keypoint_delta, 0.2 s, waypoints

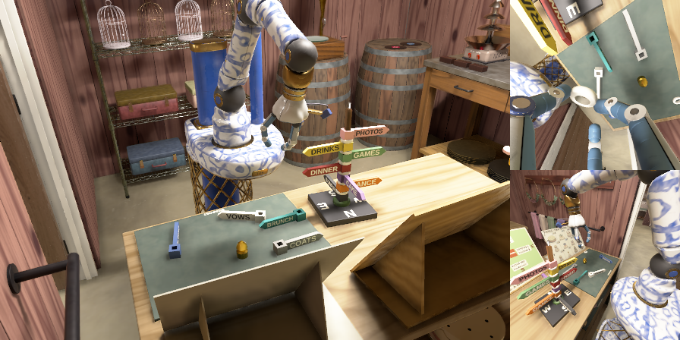R 62 451 957, -15 97 16, -62 4 -78, 44, tips 0 -42 147, 4 5 144, -35 20 147. Base. Camera 731, -2 48 88, 100 4 0

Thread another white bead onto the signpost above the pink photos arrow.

R526461508527494507511501538t500503500i499497499m500500500 B500500500
